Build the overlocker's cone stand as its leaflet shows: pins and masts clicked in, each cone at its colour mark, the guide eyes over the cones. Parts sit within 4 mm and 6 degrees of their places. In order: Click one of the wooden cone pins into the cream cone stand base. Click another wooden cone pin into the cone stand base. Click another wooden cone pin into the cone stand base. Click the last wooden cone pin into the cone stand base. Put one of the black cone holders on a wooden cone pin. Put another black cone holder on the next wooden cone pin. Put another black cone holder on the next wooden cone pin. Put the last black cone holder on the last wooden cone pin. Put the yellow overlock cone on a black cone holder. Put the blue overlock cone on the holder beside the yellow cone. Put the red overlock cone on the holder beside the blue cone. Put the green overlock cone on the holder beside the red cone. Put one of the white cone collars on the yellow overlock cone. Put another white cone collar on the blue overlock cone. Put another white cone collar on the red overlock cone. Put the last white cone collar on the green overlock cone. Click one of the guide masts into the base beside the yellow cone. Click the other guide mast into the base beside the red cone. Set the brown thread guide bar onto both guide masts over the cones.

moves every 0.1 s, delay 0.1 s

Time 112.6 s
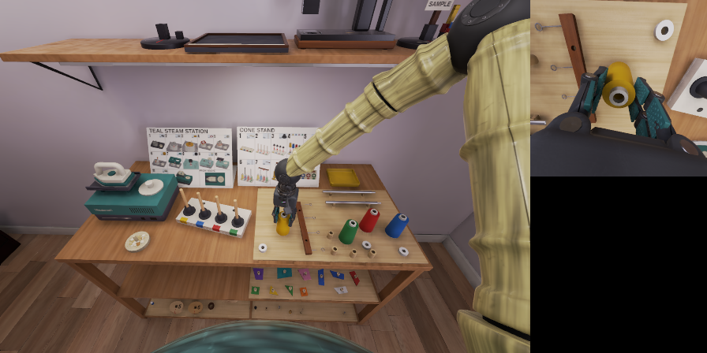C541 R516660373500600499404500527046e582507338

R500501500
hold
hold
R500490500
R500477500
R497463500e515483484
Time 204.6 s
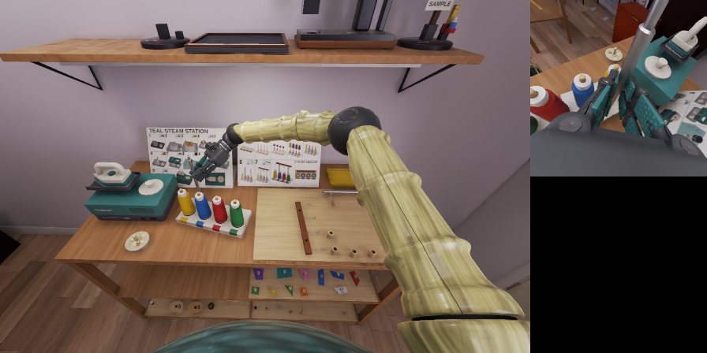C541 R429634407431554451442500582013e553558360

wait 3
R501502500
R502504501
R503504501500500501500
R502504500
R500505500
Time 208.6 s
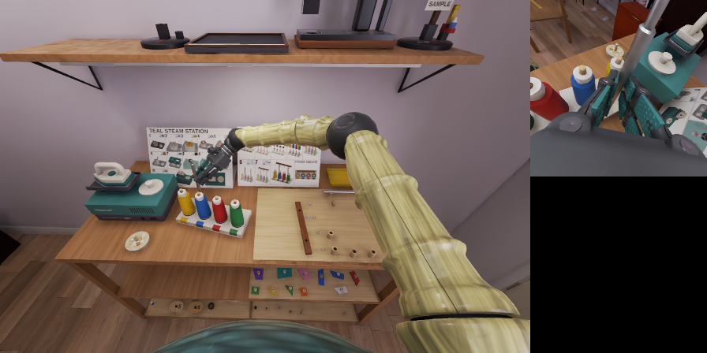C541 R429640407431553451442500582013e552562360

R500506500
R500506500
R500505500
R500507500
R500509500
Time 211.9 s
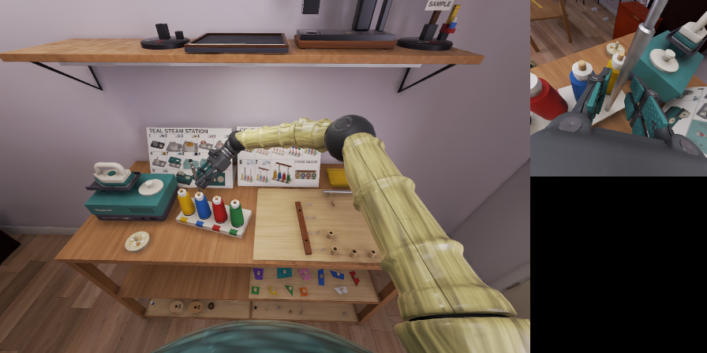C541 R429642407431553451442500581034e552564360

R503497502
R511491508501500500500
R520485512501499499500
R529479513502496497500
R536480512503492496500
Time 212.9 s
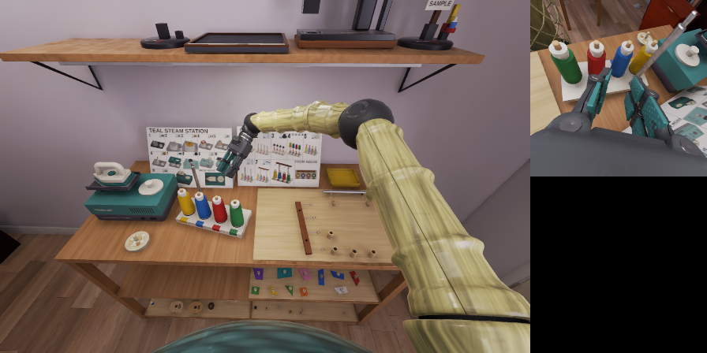C541 R459636414452567443423499564034e558554359

R540507502508483493500e502491498
R538507502508484494500
R538507502509484495500
R537506502509483495500
R536506502509484495500
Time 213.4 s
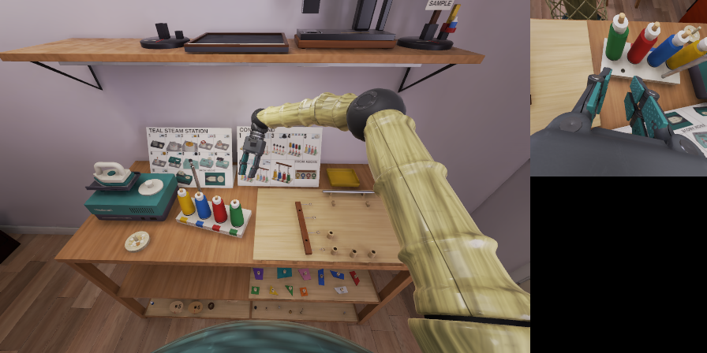C541 R481639416477580445407499537034e561548358

R534506502509484496500e512486495
R535507502510484497500e515487496
R535506502510484498500e516485495
R533505502510484498500e516484494
R533506502510484499500
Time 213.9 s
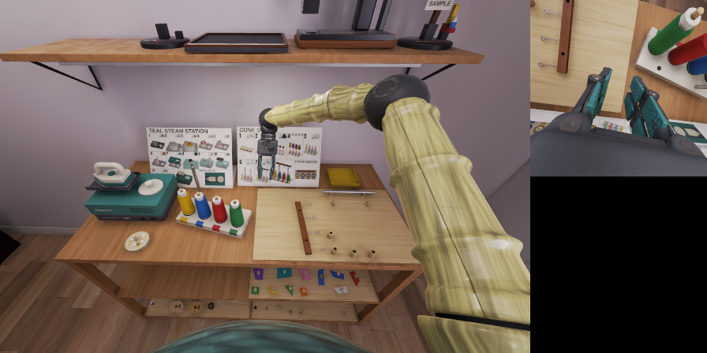C541 R500643418496590456400499508034e568540356

R533506503510484500500
R533505503509484500500
R532505502509484500500
R532505502510485501500e528489490
R531505502510485502500
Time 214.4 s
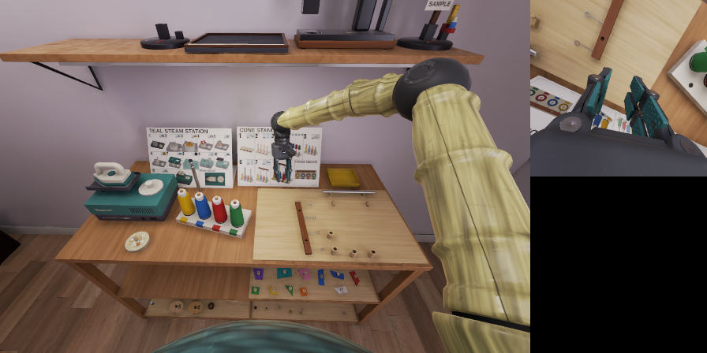C541 R518647420506596474403500477034e579532351

R532504502509485503500
R532505502509485504503
R531506503509485504500e536498487
R532505503509484504500e537501487
R532506502508484505500e538502485
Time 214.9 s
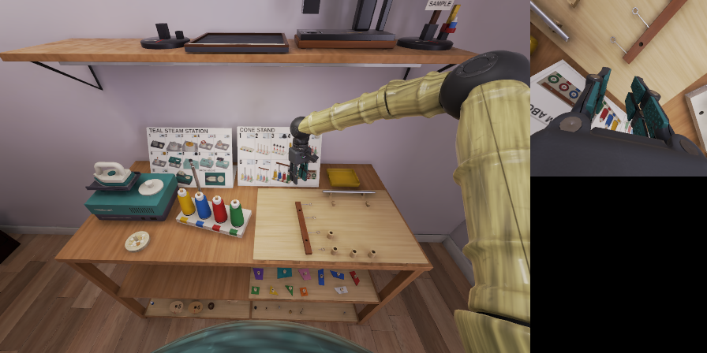C541 R536649422504600494414500450037e597528345

R532506502508485506500e539504484
R532506502508485506500e541509483
R532505502507485506500e542513482
R532506502506485507500
R532506502506484508500
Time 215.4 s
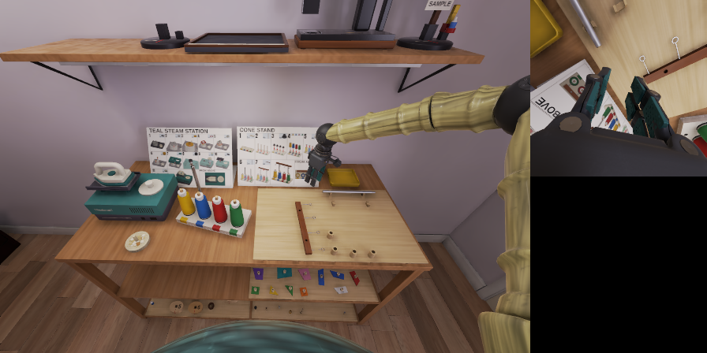C541 R554652423492599507432500426037e619532336

R533506503507484508500
R534506502506485508500
R534505502505485509500e539531477
R535506502504485509500e537536477
R536507503504485509500
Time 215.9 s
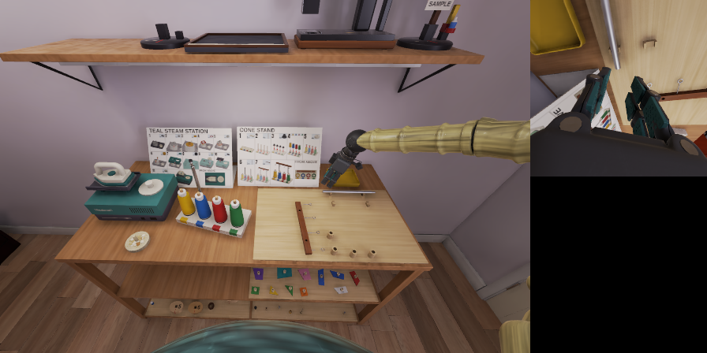C541 R573656425473596512457500409037e641545325

R537506503504484510500
R538506503503484510500
R540506503503485509500
R541506503502485509500
R538506502502487509500
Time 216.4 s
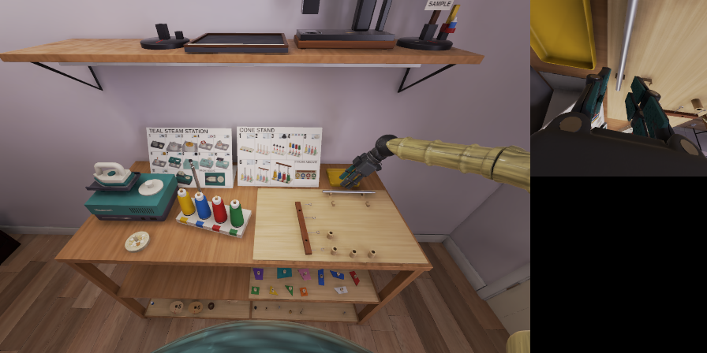C541 R595659427454588506486500401037e654563315

R529505502501490507500e503522497
R519503501500493504500
hold
R500499500
hold
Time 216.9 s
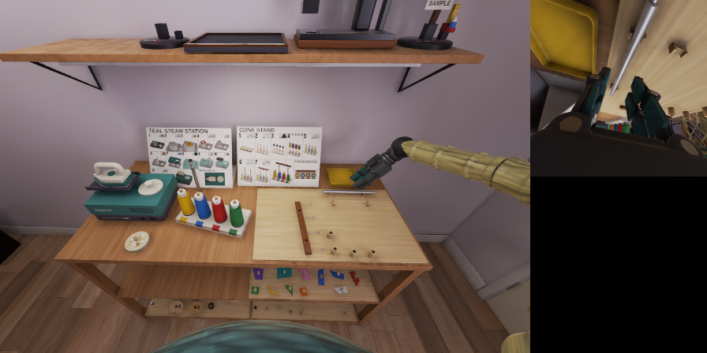C541 R607661427445584500500500400037e656573314

hold
R500507499
R500515498
R500521498501501499500
R500523499
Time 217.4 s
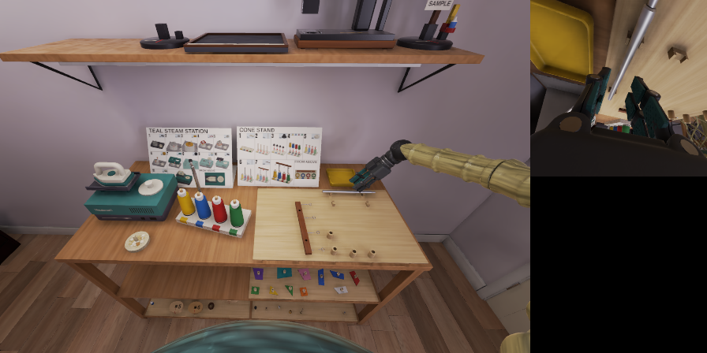C541 R607666427446584500499500400037e656574315

R500520499
R499515500
R500508500
hold
hold
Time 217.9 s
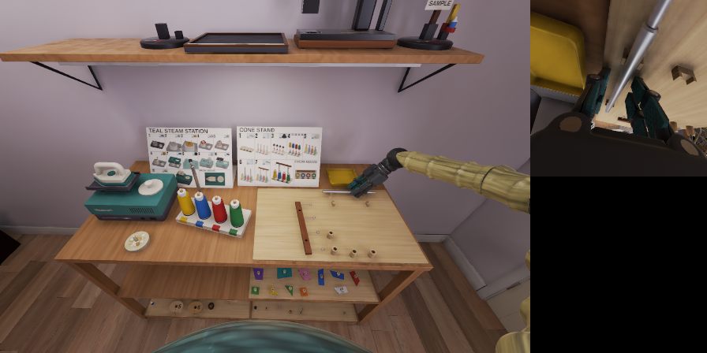C541 R608674427446584501499500400037e654578316

R499499499500500500463
hold
hold
R500499500
hold
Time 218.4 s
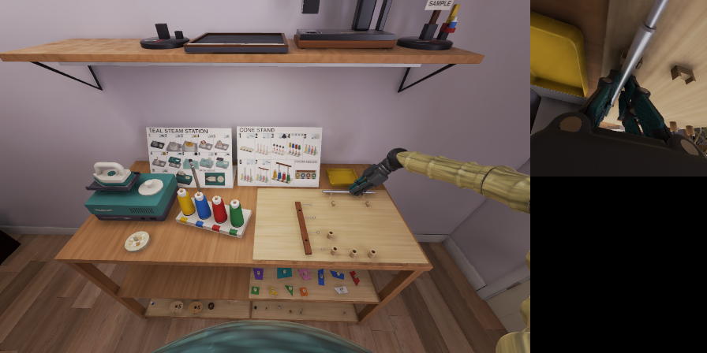C541 R608674427446584501499500400013e655578316

hold
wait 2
R498488500
R495477499500502498500
R482473496499507494500e506478492
R467476493499512491500
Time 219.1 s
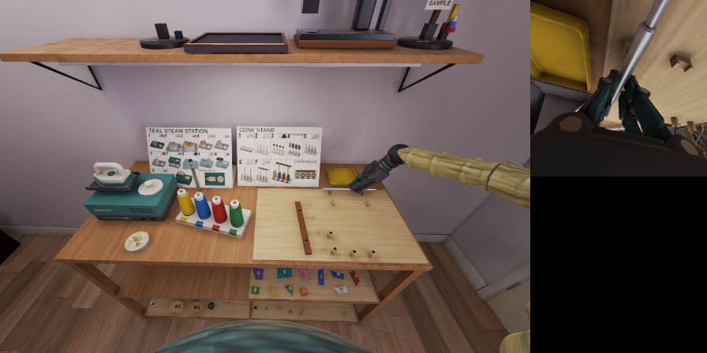C541 R606668426448586503496500400013e655574315

R460480493498514490500
R460484493497514490500
R462488493497514490500
R464489493496514489500e480466515
R465489493495514490500
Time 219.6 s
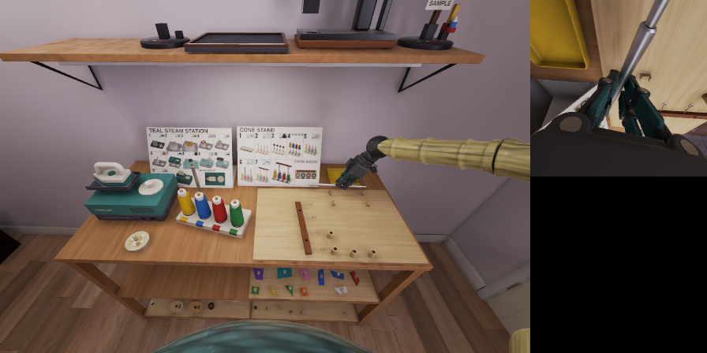C541 R585659423468594511469501405013e652556316

R466490493495515490500
R466491494495515490500
R467491494494514490500e463470522
R468491493493515490500e462476522
R468491494493515491500
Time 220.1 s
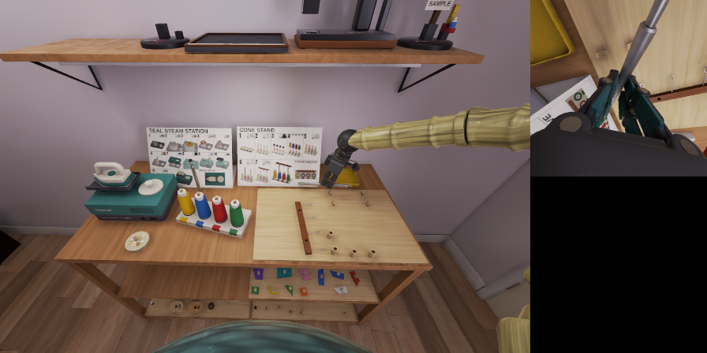C541 R567654419489599508444500417013e636538327

R468491494493514492500
R469491494492514492500
R469492494492515492500e461490519
R468491495492515493500
R469492494491514494500
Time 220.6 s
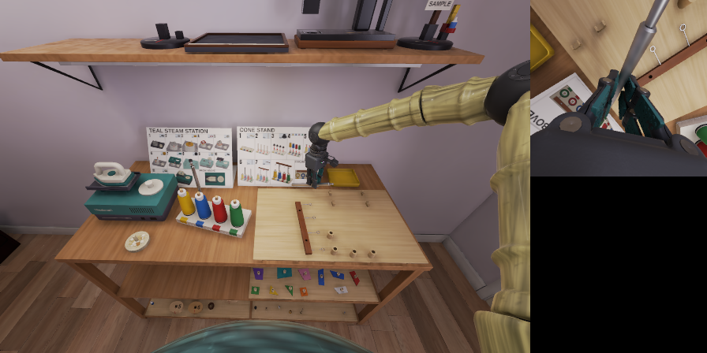C541 R549650415505600494423500437013e613528338

R469491494490514494500
R469492494490515494500
R469492494490515495500e469505513
R469492494490514496500e473508512
R469492494490514497500e473508512
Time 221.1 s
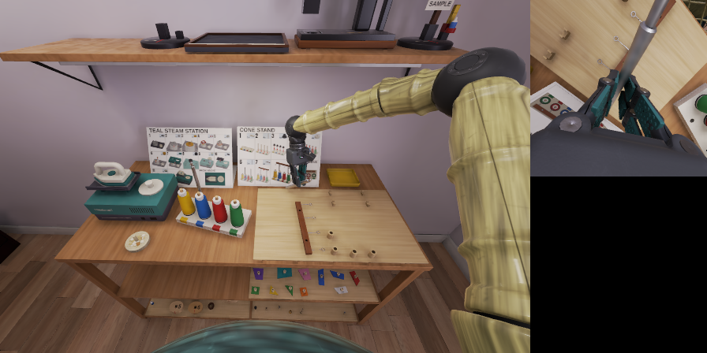C541 R532646411512596473408500461013e593527346

R468492494490515497500e474509511
R467492494489515497500e475511510
R467492494489515498500e478513509
R468491494489515499500
R467492493489514500500
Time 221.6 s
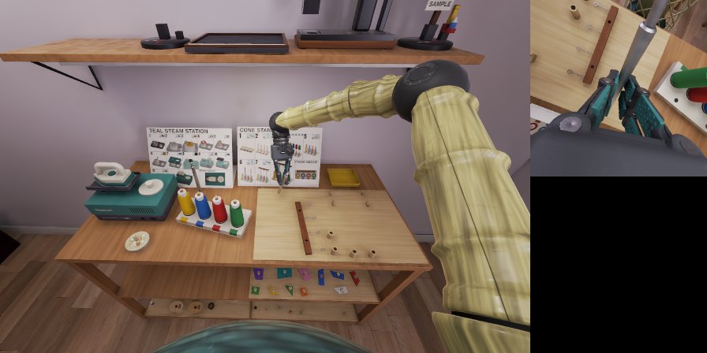C541 R514641408506587452401500488013e579533352

R466492493489514500500
R465491494489515501500
R464491494489515502500e490516506
R464492493489515502500e492517506
R463492493489515503500e493514504
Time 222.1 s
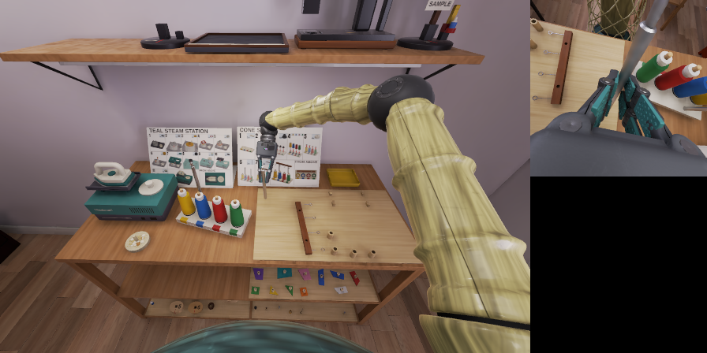C541 R495637404489575435401500516013e570540355

R461492493490515503500e493513504
R459492493490515504500e495514504
R460494493490514505500
R463496493492513505500
R471499495494510503500
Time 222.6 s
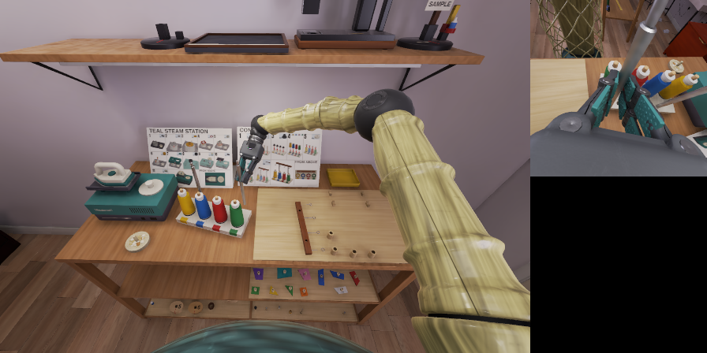C541 R473633400466560427409500542013e565548358

R481502496496506502500
R489503498498504502500
R495503500
R498503500500502501500
R499502499
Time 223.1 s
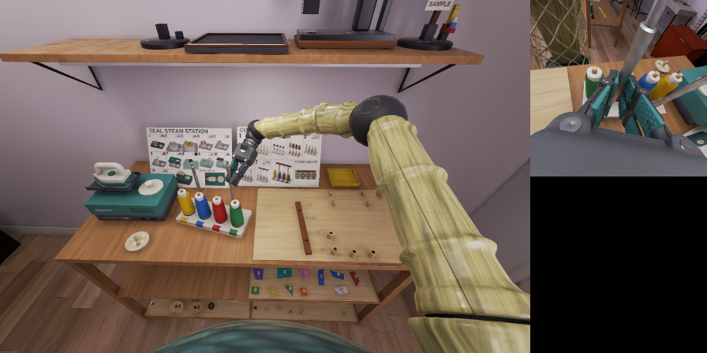C541 R465634398458555428414500550013e563551358

hold
hold
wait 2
R499501500499500500500
R500504500
R500505499
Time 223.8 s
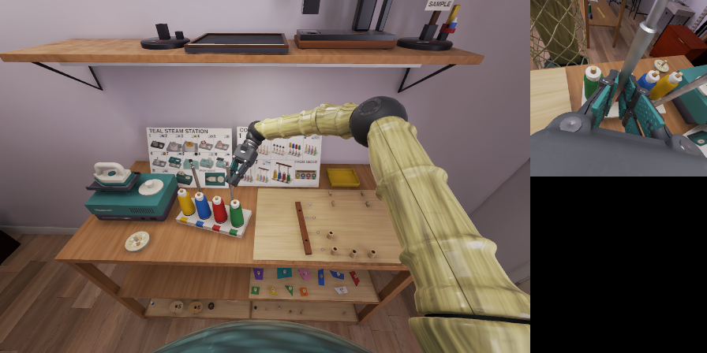C541 R465635398457554428414500551013e564552359

R500505499
R500505500
R500505500
R500504500
R500504500
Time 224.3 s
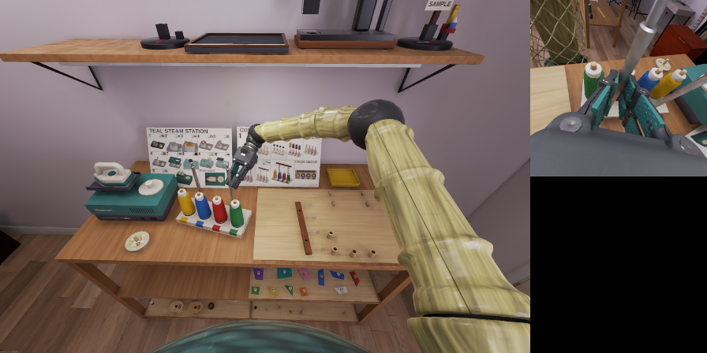C541 R465638398457554427414500551013e564554359

R500505500
R500505500
R500505500
R500505500
R500505500e502507501
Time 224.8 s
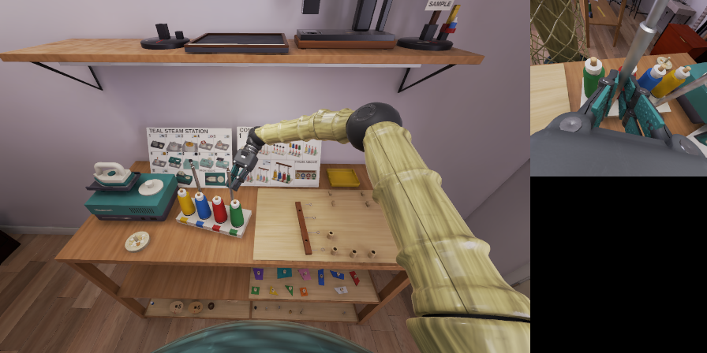C541 R465641398457554427414500551013e563556359

R500505500
R500506500
R500505500
R500506499
R500508499
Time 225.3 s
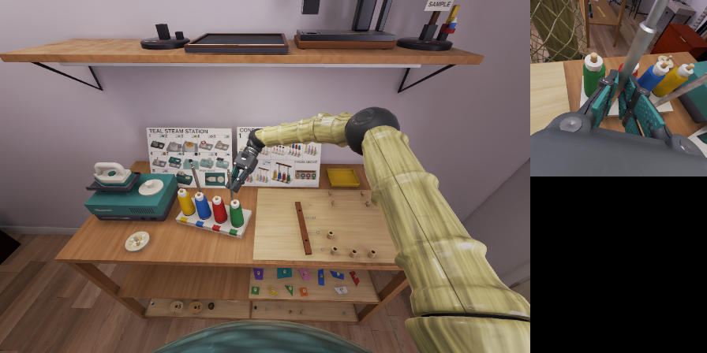C541 R465643399457553427414500551013e563558360

R499510500
R500512501
R500501501500500500500
hold
hold
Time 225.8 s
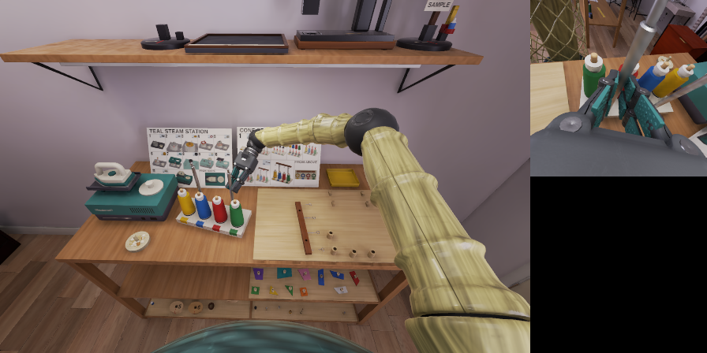C541 R465643398457553427414500551013e563559360

hold
hold
hold
R500500501501500499500
R500499501
hold
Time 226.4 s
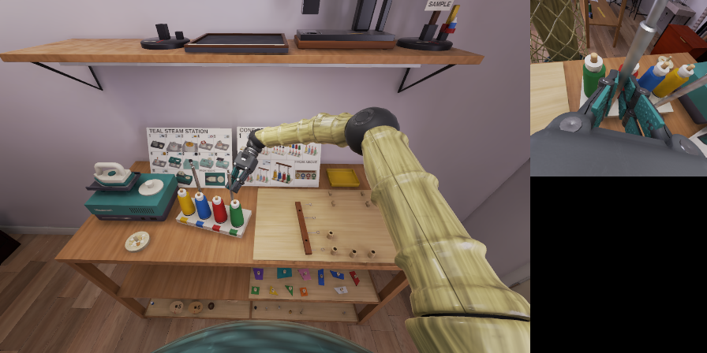C541 R465643398457553427414500551013e563559360

hold
R500498501
hold
R500497501
hold
hold
R500499500500500500500
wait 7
R500500500500500500521
hold
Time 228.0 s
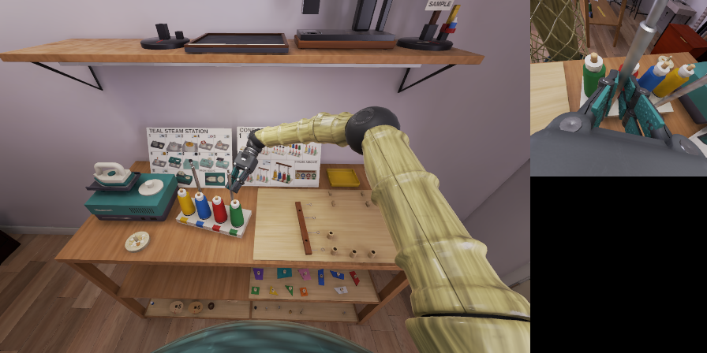C541 R465643398457553427414500551013e563558360

hold
hold
R501498502
R506492511
R511482519
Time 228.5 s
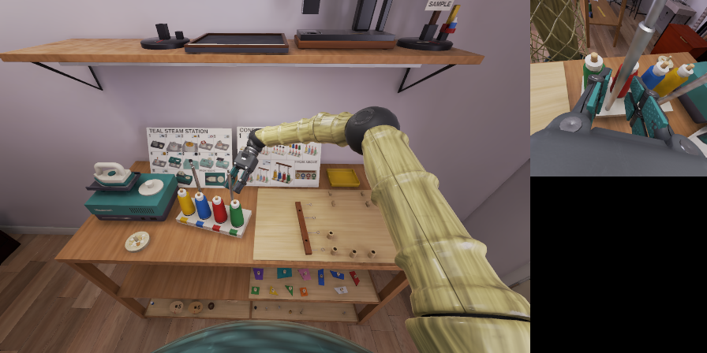C541 R466642399457553427414500551034e563558360

R512467519
R511453513
R510446503500499500500e509470494
R510448497501496499500e509470493
R510463495503489498500
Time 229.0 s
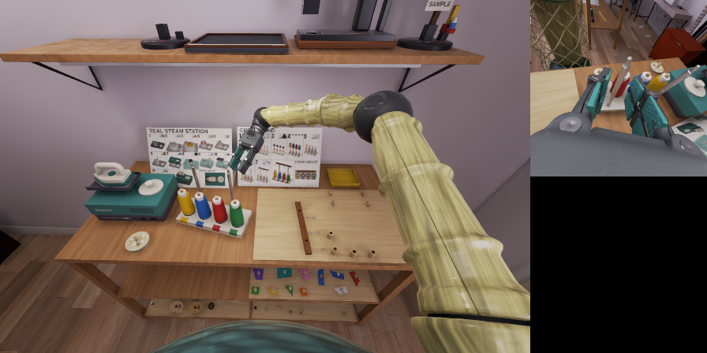C541 R472620406458554427413500550034e565549358

R511477495504483498500
R511485494504480498500
R513488493504480498500
R516491492504480498500
R516494493505479499503
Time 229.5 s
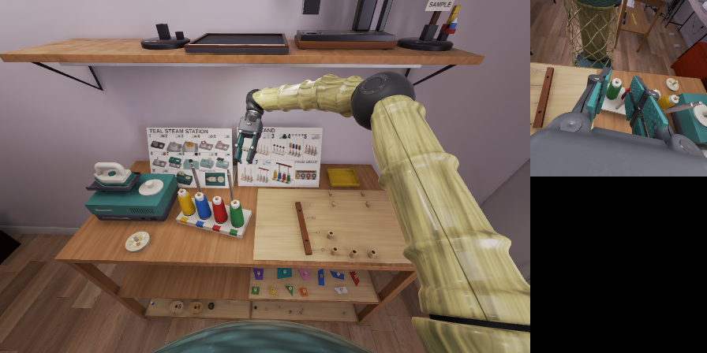C541 R479609403484561423402500520034e560539356

R515497493505479499500
R516500493505480500500e497491497
R516502493505479500500e499492497
R516503493505479500500
R515504493505480501500
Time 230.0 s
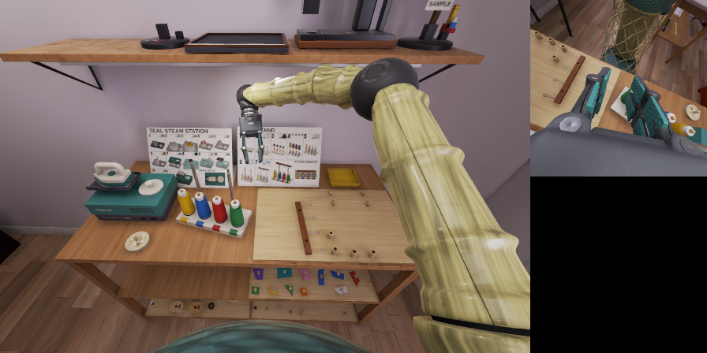C541 R488608399513569429402500481037e557533354

R514505494505480501500
R514505495505480502500e496478491
R514506495505480502500e496476490
R513506494505480502500
R512507495505480503500
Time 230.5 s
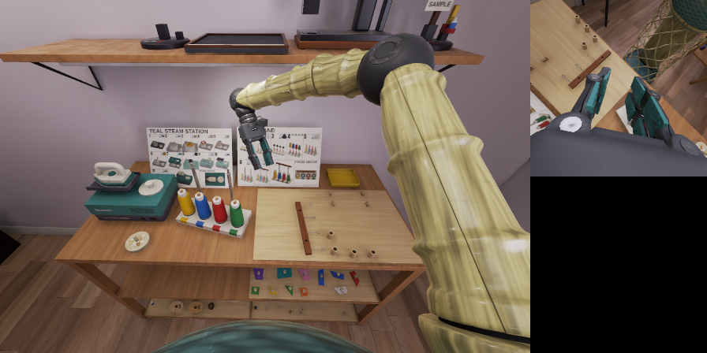C541 R496611396535576445416500446037e557523350

R513506496504481503500
R513506495504481503500
R511507495504481504500e515490494
R511507495503480504503e517493495
R512507496503480504500
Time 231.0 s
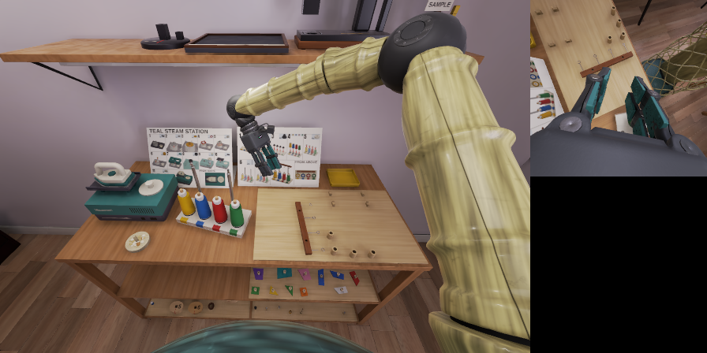C541 R503615394546582467442500419037e563516347

R511507495503481505500
R511506495502481505500
R511507495501481505500e522496494
R511507495501481505500e525497494
R511507495501480505500e525497494
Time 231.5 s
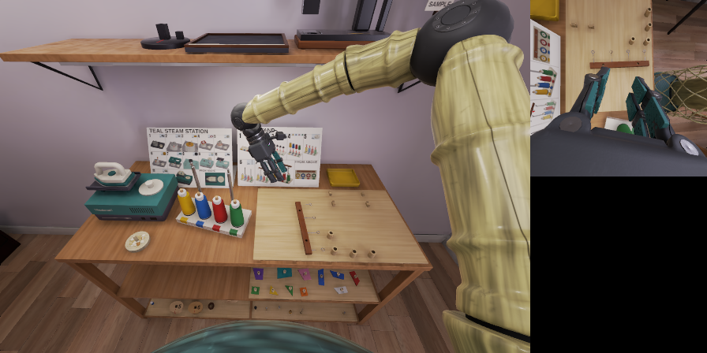C541 R510619392547587488476500403040e573512343

R511507495501480506500e526498494
R511507495500481506500e527500493
R511507495500481505500e527502493
R510508495499481505500
R510509495499481506500
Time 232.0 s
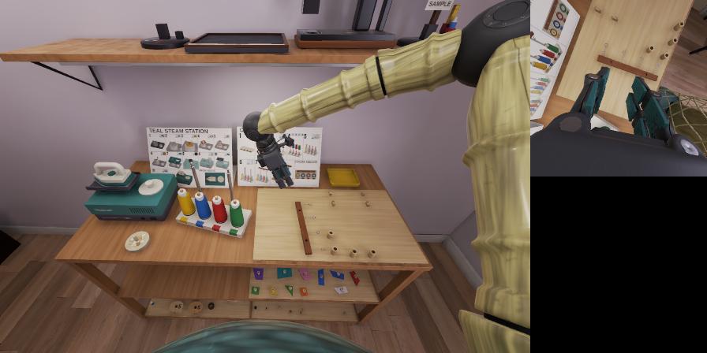C541 R516623389539592506514500401040e588511340

R510509495499481506503
R510509495498481505500e529508494
R509509495497480505500e529511494
R510510495497480505500e529511493
R510510495497481505500e528512493
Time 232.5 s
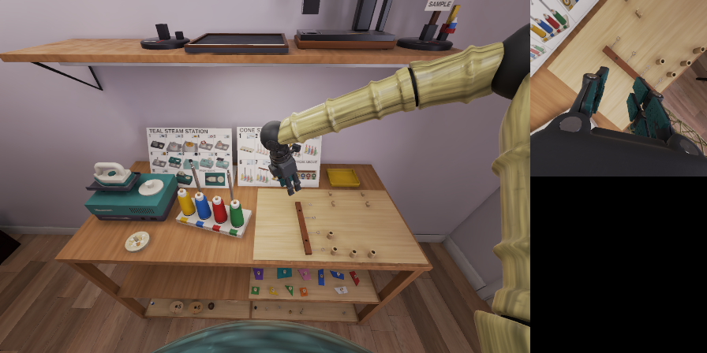C541 R521628387526596515550500413043e603515336

R509510495497481505500e527513493
R509511495497481504500e526514493
R510511495496481504500
R509511495496480504500
R509512495496480503500
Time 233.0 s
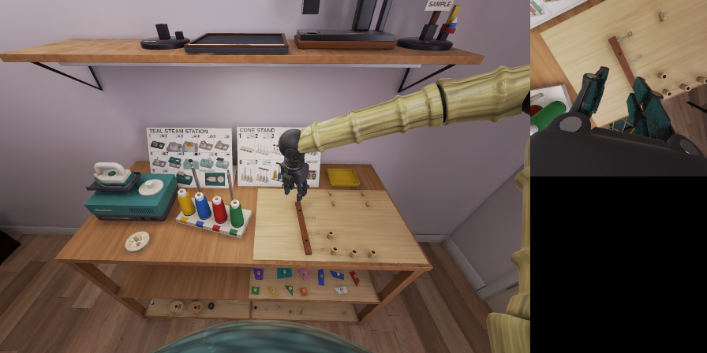C541 R527634384512598515578500438043e618522332

R509513495495481503500e520517495
R508514496495481503500e519519496
R509514496495481502500e516517496
R508515495495481502500e513516497
R507516496495481502500e512516498
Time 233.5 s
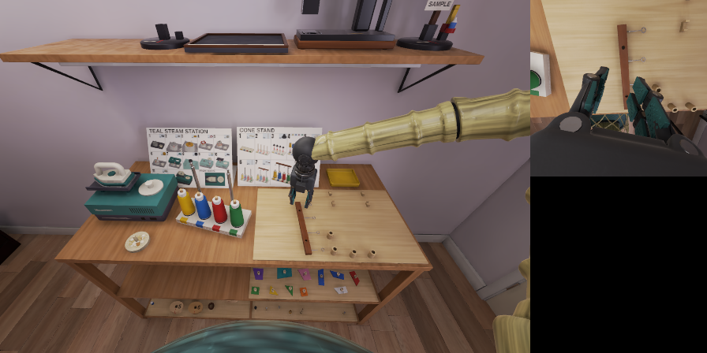C541 R532641382503600509596500471043e628531330

R507517496495480501500e509516500
R508520496495481501500
R508530495496486500500
R508537496497491500500e502521506
R505535497e501521506
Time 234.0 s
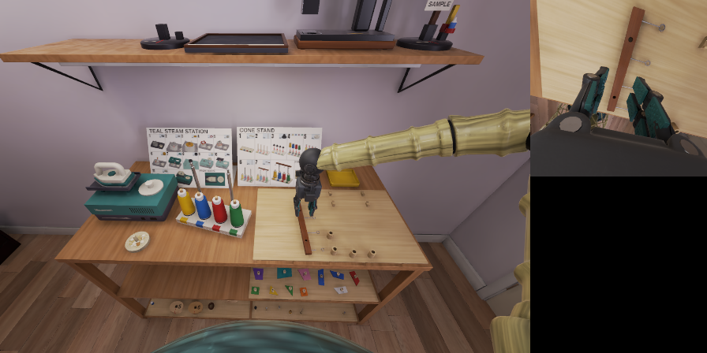C541 R536655380500600501600500503043e632540330

R503526499e499514505
R501513499e499508503
R499503499e500503501
Re500499500
hold
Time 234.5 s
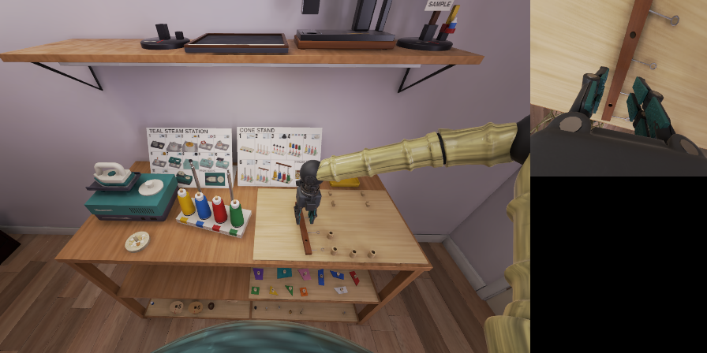C541 R538664379500600500600500505043e632547332

R500502500
R500508501
R500515502
R500521502
R500522501e496514506
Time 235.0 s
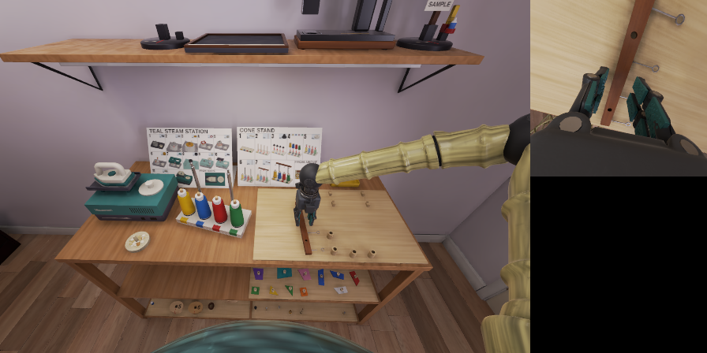C541 R538669379500600500600500505043e631548334

R500519500e497514505
R500514500501500500500e499510503
R500507500e498504502
Re498500501
hold
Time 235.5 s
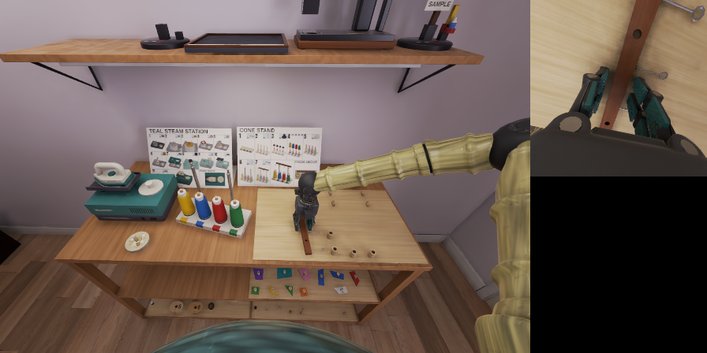C541 R538677380500600500600500505043e630553336

R500500499500499500468
hold
hold
hold
R499500500
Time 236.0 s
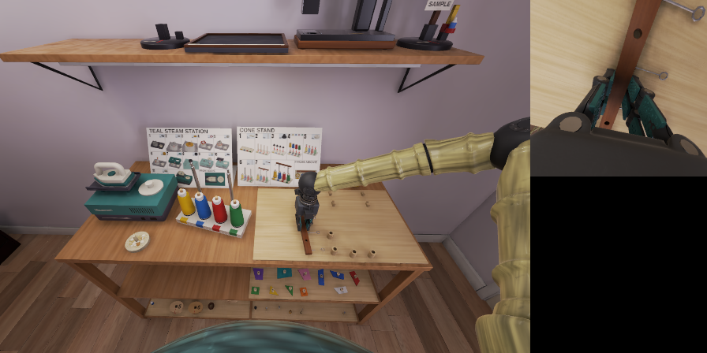C541 R538677380500600500600500506023e630553336

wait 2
R500498500
R500488500500502500500
R499476500500504500500e504487494
R498462500500508500500e506482491
R497452500500514500500e505475489
